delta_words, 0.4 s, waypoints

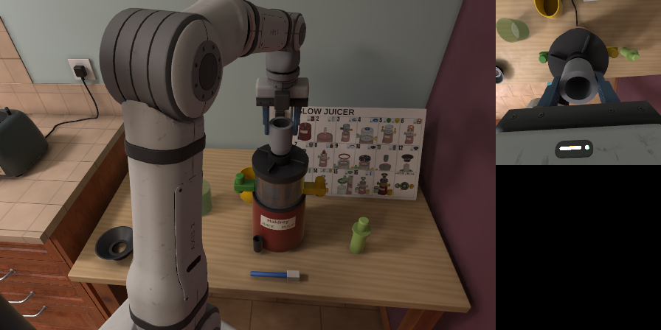R 62 433 646, 0 100 1, 100 0 -9, 55. Base. Camera 816, -2 64 77, 100 4 0

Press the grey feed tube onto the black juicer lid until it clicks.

R right 1 down 16 tipaway 0 close 10 B500500500
